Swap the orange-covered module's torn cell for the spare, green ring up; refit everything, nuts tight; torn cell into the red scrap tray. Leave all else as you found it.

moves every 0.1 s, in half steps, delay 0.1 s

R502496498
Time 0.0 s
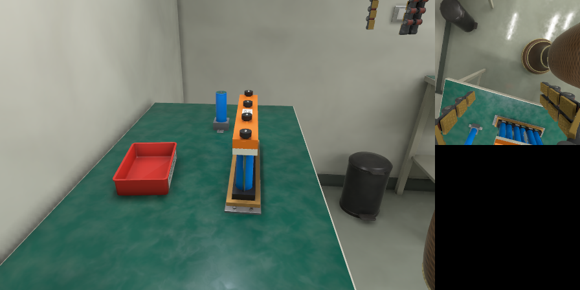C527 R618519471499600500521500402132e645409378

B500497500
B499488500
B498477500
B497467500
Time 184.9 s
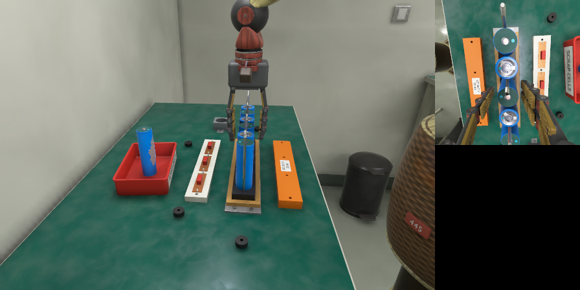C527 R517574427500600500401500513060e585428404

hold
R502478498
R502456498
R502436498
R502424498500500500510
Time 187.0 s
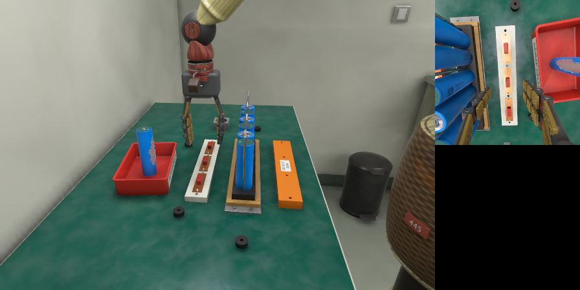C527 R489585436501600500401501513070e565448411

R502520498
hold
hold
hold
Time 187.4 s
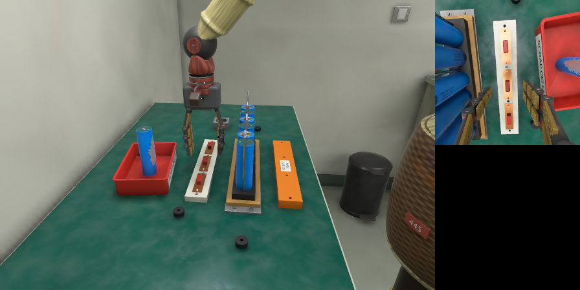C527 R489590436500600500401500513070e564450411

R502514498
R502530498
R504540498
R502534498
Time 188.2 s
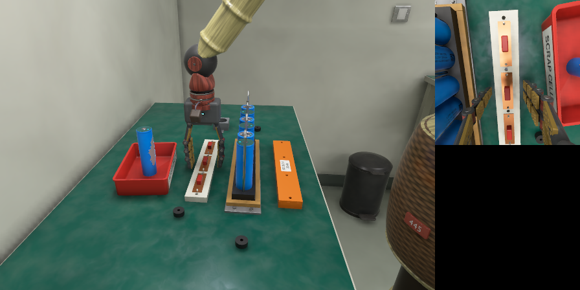C527 R489601436500600500401500513070e560457412

hold
hold
R504496500500500500472
hold
R502498498
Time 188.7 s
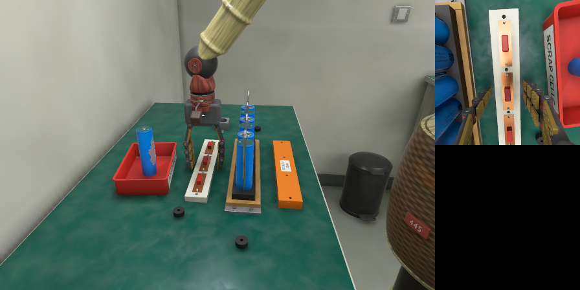C527 R489601436500600500401500513070e560457413

hold
hold
hold
hold
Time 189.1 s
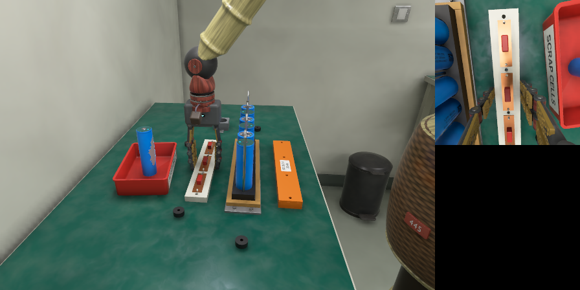C527 R489601436500600500401500513054e559457412

hold
hold
hold
hold
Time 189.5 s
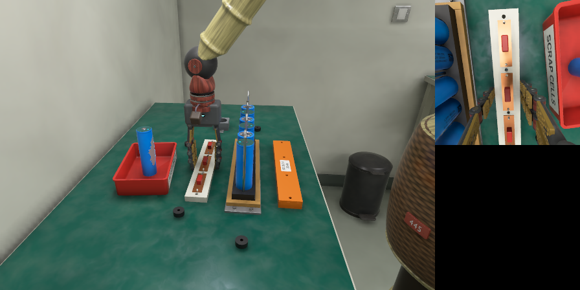C527 R489601436500600500401500513053e559457412

hold
R502484500
R502472500
R502456498
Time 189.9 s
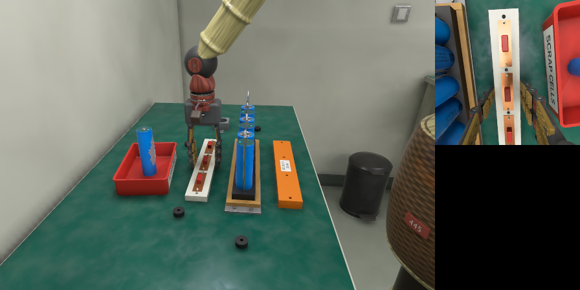C527 R489599436500600500401500513053e560455412

R504444498
R502430498
R504422498
R506412498
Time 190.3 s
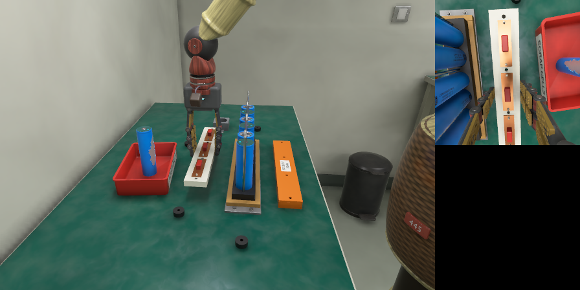C527 R489586436500600500401500513053e565447411

R508402498
R510394498
R516392497
R524394495
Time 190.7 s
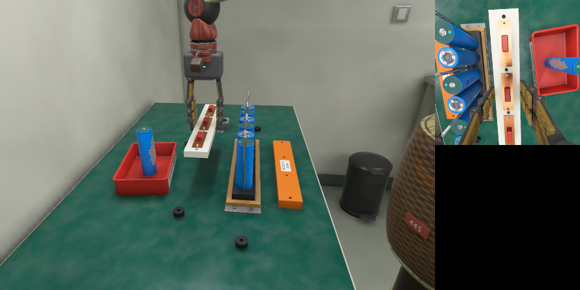C527 R492565436499600500401499513053e575436408

R534398494
R550412492
R567432489
R577464487
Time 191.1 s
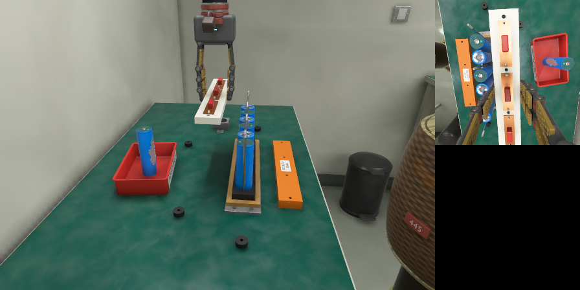C527 R504546434499600500401499513053e588424404

R579490490
R568510491
R552518490
R530522493
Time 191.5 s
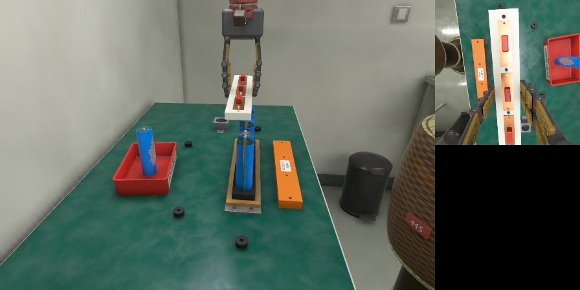C527 R517549432500600500401500513053e597419402

R514522497
R506518498
R504512498
R504506498
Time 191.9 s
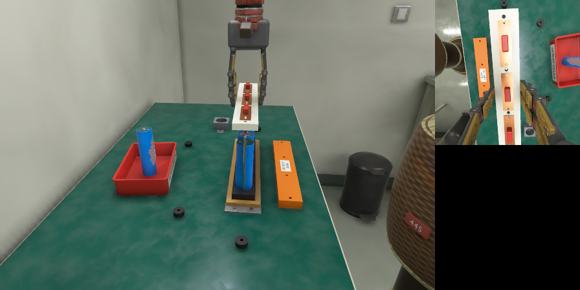C527 R517553432500600500401500513053e595420403

R504504498
R504502498
hold
hold
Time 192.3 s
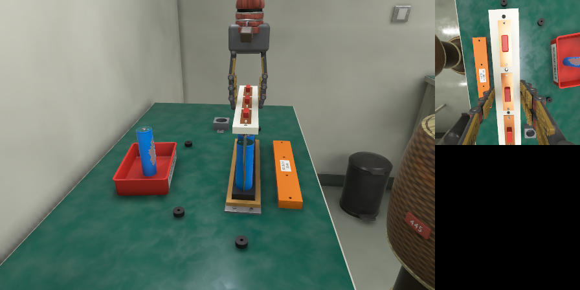C527 R517555432500600500401500513053e595421403

hold
R502510498
R502526498
R502534498
R502534498
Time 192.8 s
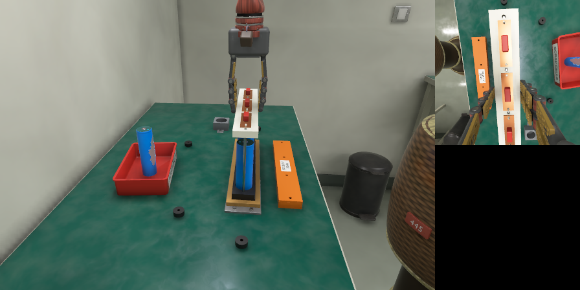C527 R517559432500600500401500513053e592423404

R504528498
R504522498
R504516498
R502512498
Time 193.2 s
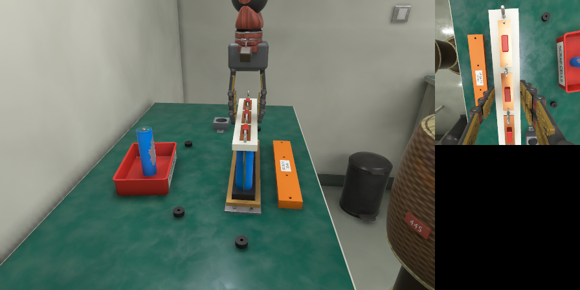C527 R517566432500600500401500513053e589425405

hold
hold
R502498498500500500517
hold
hold
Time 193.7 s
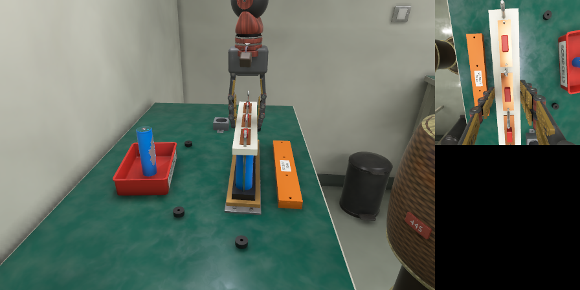C527 R517567432500600500401500513053e589426405

hold
hold
hold
R504496498
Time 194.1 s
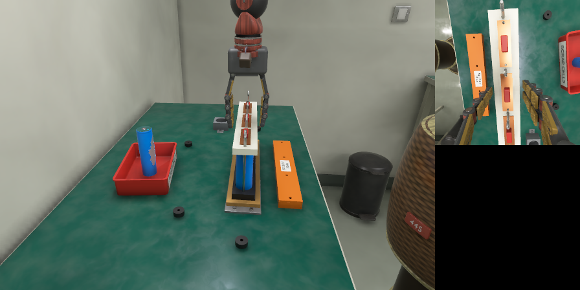C527 R517567432500600500401501513070e589426405

hold
R504494498
R502476498
R502456498
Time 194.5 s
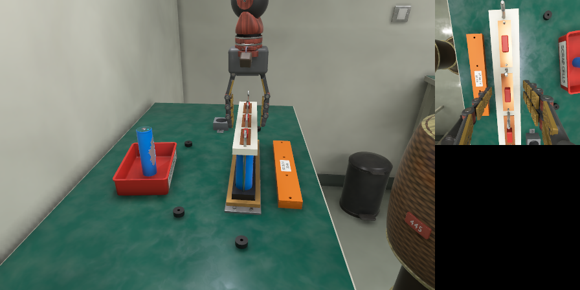C527 R517566432500600500401501513070e590425405

R502434498
R508422498
R524412497
R548418494
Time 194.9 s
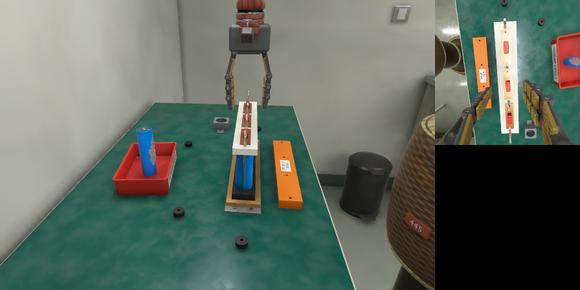C527 R519550431500600500401500513070e599418402

R577446489
R597484488500502500500
R589532488e532486493
R568570491e496504508
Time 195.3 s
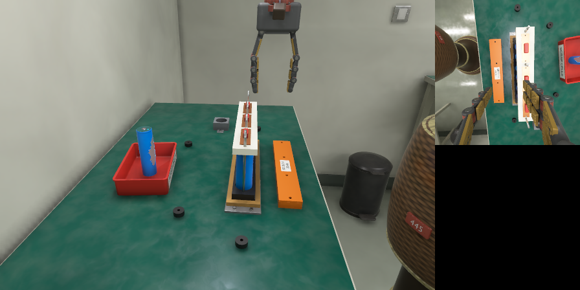C527 R539549429499600500401499514070e613412398

R542596494e465520518
R528604495e449532524
R520602497e441538527
R516600497e439544529
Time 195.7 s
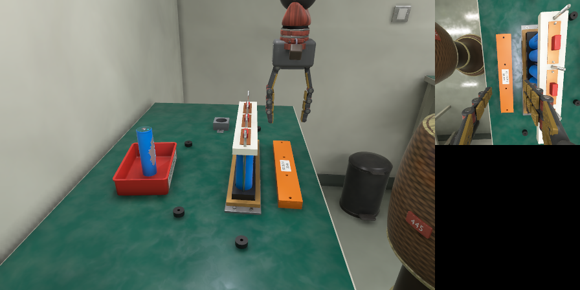C527 R544569428500600500401500514070e603418403

R512590497e441546527
R508576498e447542524
R504556498e455534518
R504540498
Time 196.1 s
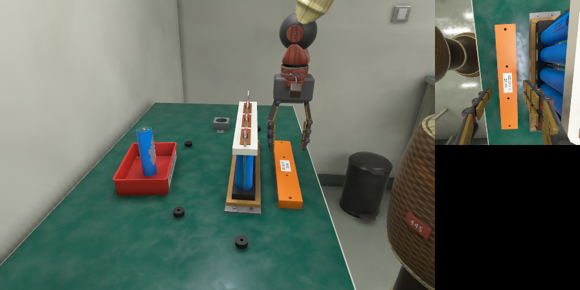C527 R545587428501600500401501514070e592426408

R502520498
hold
hold
hold
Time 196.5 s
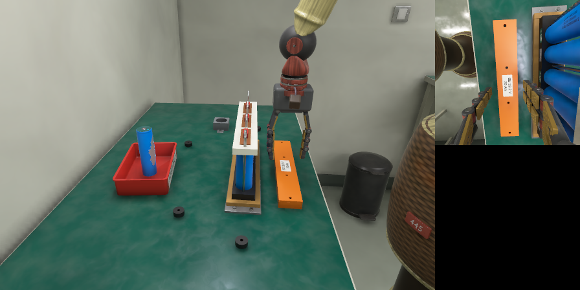C527 R545589428500600500401500514070e590428408

R502514498
R502530500
R502538500
R500534500
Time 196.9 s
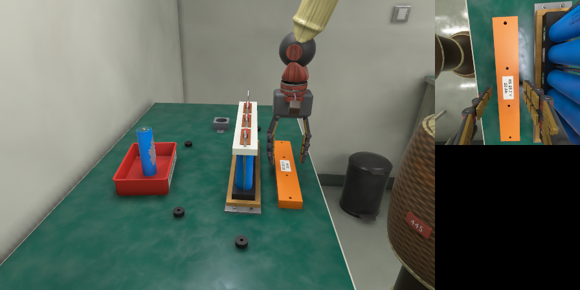C527 R545597429500600500401500514070e586432410

R502528498
R504520498
hold
R502500498
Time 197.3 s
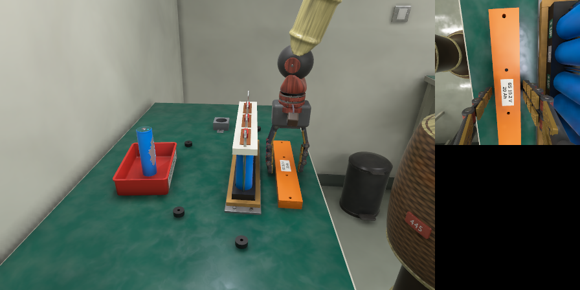C527 R545601429500600500401500514070e583435412

hold
hold
R502496498500500500472
hold
R502498500
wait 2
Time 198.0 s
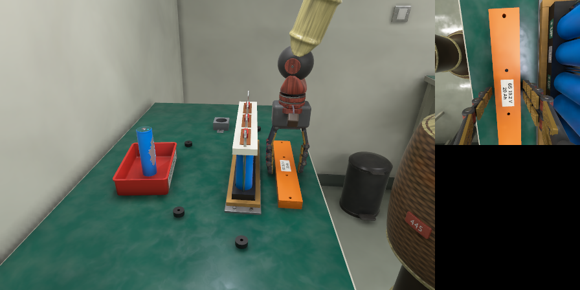C527 R545601429500600500401500514061e583436412

R502496498
hold
hold
hold
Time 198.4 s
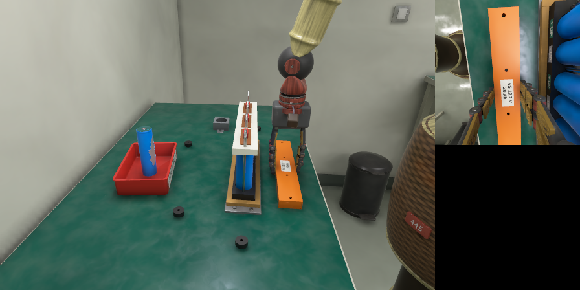C527 R545601428500600500401500514053e583436412

hold
hold
hold
R502486498
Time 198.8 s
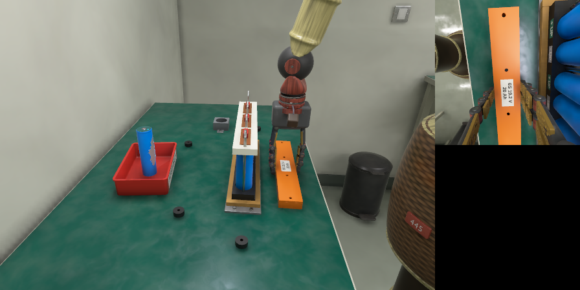C527 R545601428500600500401500514053e583436412

R502472498
R502458498
R504448498
R500436500
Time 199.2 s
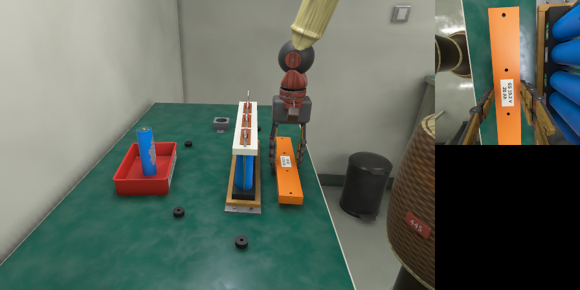C527 R545595428500600500401500514053e588430409

R498426500
R498414500
R496404500
R492396502
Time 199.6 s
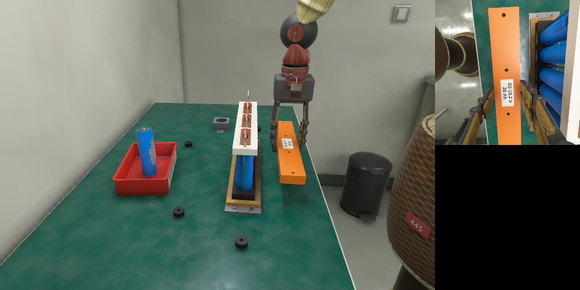C527 R544578428500600500401500514053e599420404

R488394501
R480396501
R470400503
R454414506500498500500
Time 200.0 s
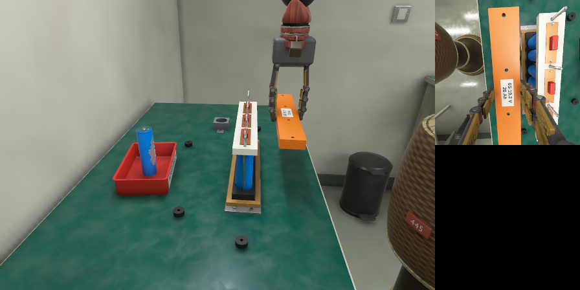C527 R541556429500600500401500514053e610413399

R438432509
R428464509
R426492509
R438510507
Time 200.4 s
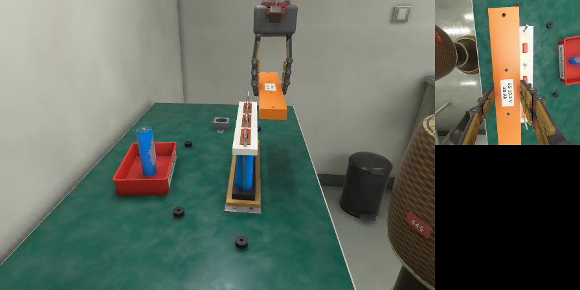C527 R527545431500600500401500513053e604415400

R454516506
R476520503
R492522500
R500520498
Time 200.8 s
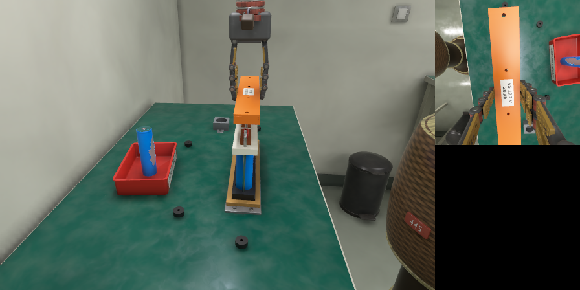C527 R518550432500600500401500513053e597419402

R502516498
R502514498
R502514498
R504514498
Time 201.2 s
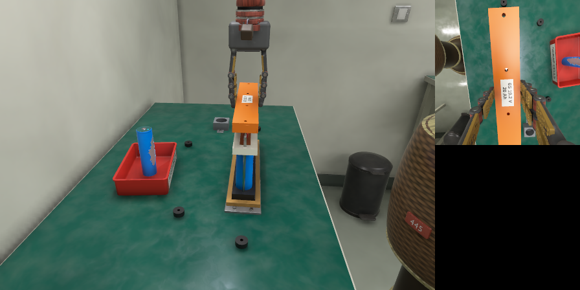C527 R517554432500600500401500513053e595420403

R504512498
R504512498
R502510498
R502506498
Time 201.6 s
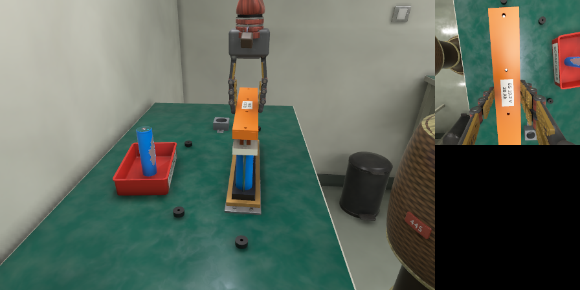C527 R518559432500600500401500513053e593422404

hold
hold
hold
R502500498
R502506498
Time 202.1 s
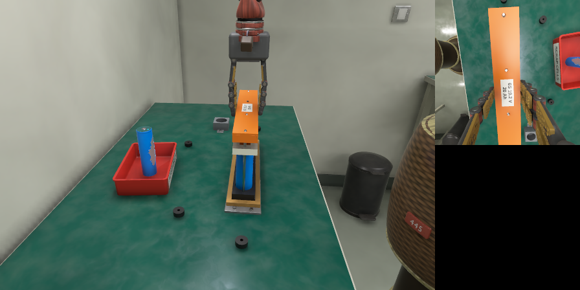C527 R517559432500600500401500513053e593422404

R502510498
R502510498
R504508498
R504508498500500500517
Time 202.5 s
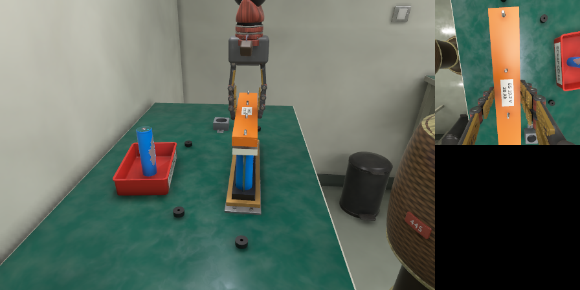C527 R517562432500600500401500513053e591423404

hold
R502500498
hold
hold
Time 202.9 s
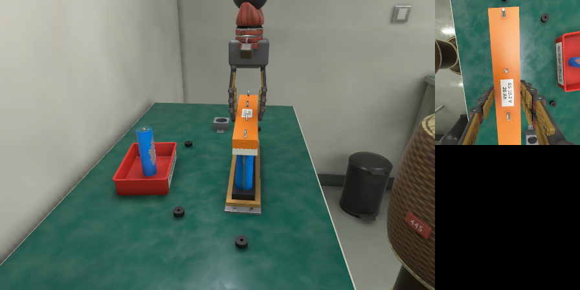C527 R517563432500600500401500513058e590424405

hold
hold
hold
hold
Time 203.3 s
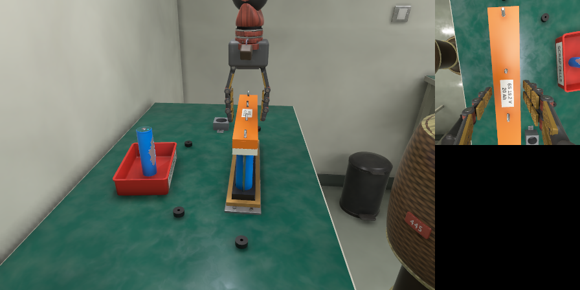C527 R517563432500600500401500513070e591424405

hold
R502478500
R502456498500498500477
R498436494500494500500
